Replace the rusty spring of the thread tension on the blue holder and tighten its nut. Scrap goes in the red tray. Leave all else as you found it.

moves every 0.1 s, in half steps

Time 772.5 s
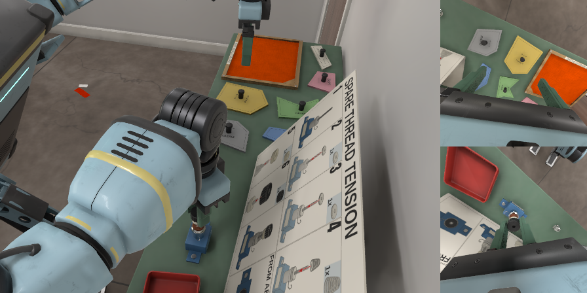C543 R494628343500600500435500576025e451577280 L519607451501600501506499600110e454563491

R500498500498464499500
hold
hold
hold
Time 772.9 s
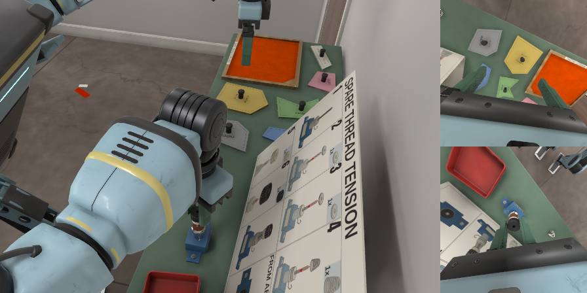C543 R494628343500600500427500569025e452578280 L519607451501600501506499600110e454563491

R498498499500524500510e498490499 Le500502500
R498498499500554500508
R500500500500584500500
R502500501500604500500
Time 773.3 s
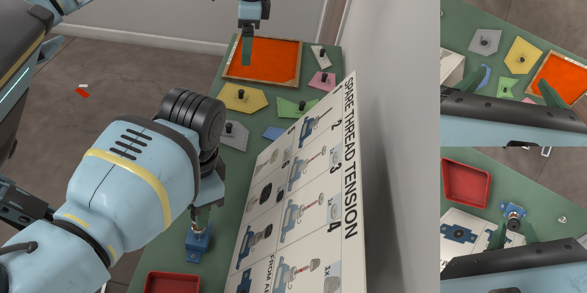C543 R494628343500600500467500594033e451576280 L519607451501600501506499600110e454563491

R500500500500614500500e497486501
R500500500502618501500
R500500500502616501500
R500500500502616501500e497486501
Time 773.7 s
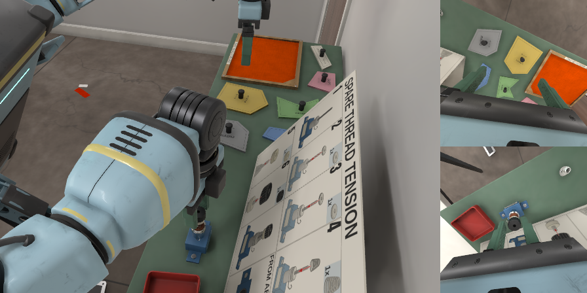C543 R494628343500600500552500586033e451574280 L519607451501600501506499600110e454563491

R500502500502616501500
R500500500500618500500
R498500499499618502500e498486504
R500500500502616501500
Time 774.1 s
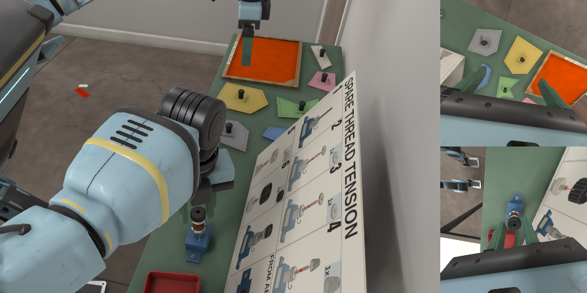C543 R494628343500600499599500514033e451571281 L519607451501600501506499600110e454563491

R500500500502618501500
R500500500502616501500e498486504
R500500500500616500500
R500500500500616500500e496484503
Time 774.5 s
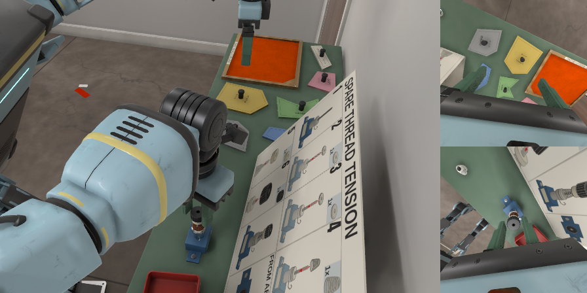C543 R494628343500600500574500432033e450569281 L519607451501600501506499600110e454563491

R500500500502618501500
R500500500502618501500e495480504
R500500500500616500500
R500500500500616500500
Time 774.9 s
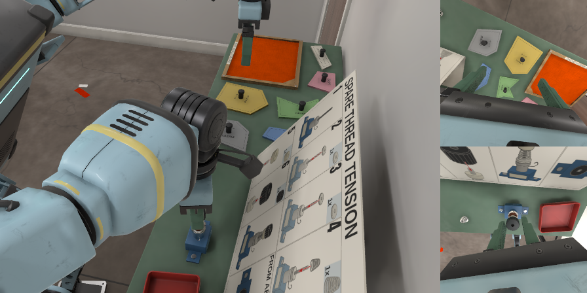C543 R494628343500600500494500400033e449565282 L519607451501600501506499600110e454563491

R500500500502618501500
R500500500502616501500e496480507
R500500500500616500500
R500500500499618502500
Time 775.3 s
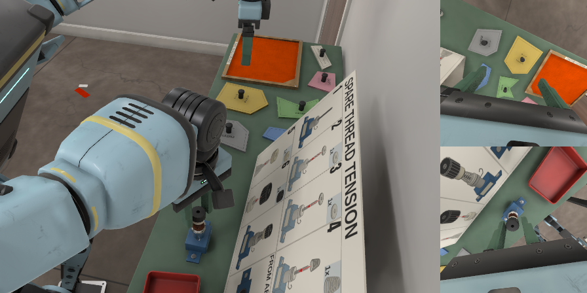C543 R494628343500600500419500441033e448561283 L519607451501600501506499600110e454563491

R500500500502618501500e494476511
R500500500502612501500
R498500499500592500500
R500500500500562500484
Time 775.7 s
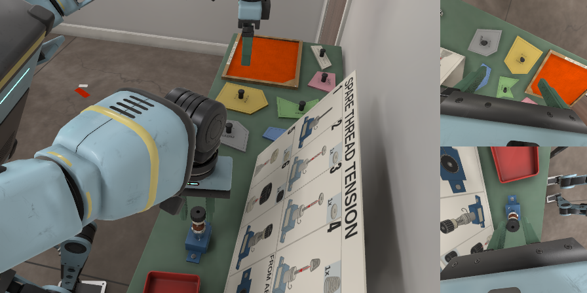C543 R494628343500600500401500513033e447556285 L519607451501600501506499600110e454563491

R500500500500510500500
R500500500500462500500
R497500501499420502500
R497500501499392502500
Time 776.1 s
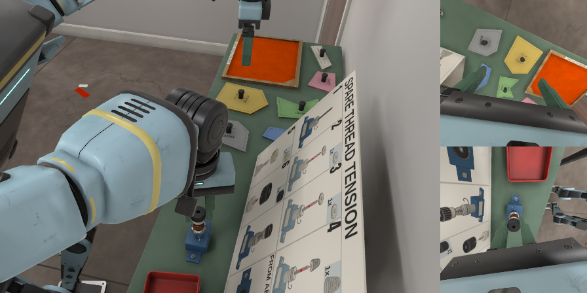C543 R494628343500600500403500477025e448558284 L519607451501600501506499600110e454563490

R497500501500382500500e506518494
R495498502500380500490
R495498502498380499500
R493498501498382499500
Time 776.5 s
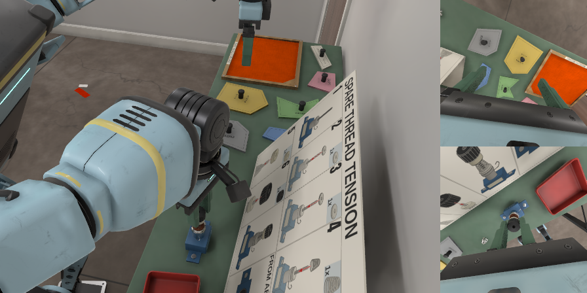C543 R495628343500600500456500410025e449562283 L519607451501600501506499600110e454563491

R494498499500382500500e502516492
R494498499500380500500
R492498498498378499500
R492498498498380499500
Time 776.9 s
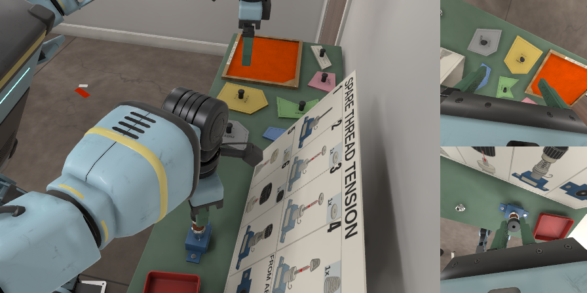C543 R495628344501600500531500405025e450566282 L519607451501600501506499600110e454563491

R493498496497380501500e502512496
R493498496497380501500e503510499
R494498494497380501500e500510496
R494498494496380498500
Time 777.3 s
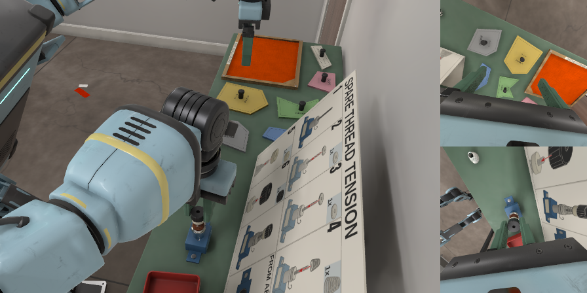C543 R494628344500600501597501475025e450569281 L519607451501600501506499600110e454563491

R497498494496380498500
R497498494496380498500
R497498494496382498500e501506498
R498498495496382498500
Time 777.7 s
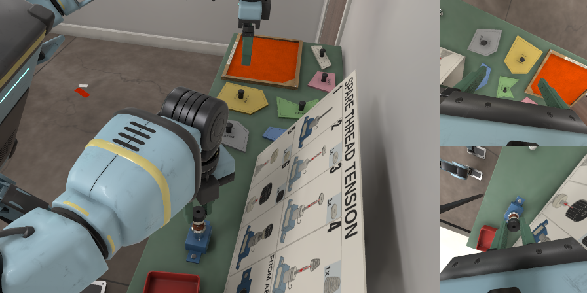C543 R494628344499600501581500559025e451572281 L519607451501600501506499600110e454563491

R498498495497380496500
R500498496499380497500
R500498496499382497500
R500498496499382497500e499504497
